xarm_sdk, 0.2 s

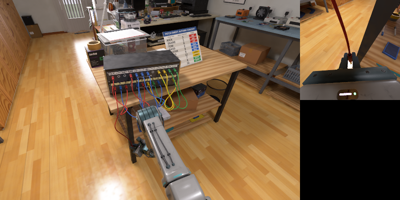R 631 143 392, 60 58 -56, 75 -65 13, 12. Base. Head -11 39. Camera 8 134 1315, 76 -15 -63, -19 -98 0
arm.set_servo_cartesian([631.3, 142.7, 391.5, 166.7, -55.2, 59.9])
arm.set_gripper_position(97)
base.move(0.0, 0.0, 0.0)
head.move(-10.9, 39.0)

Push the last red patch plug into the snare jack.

arm.set_servo_cartesian([600.1, 104.5, 433.3, 152.7, -47.3, 82.6])
arm.set_gripper_position(0)
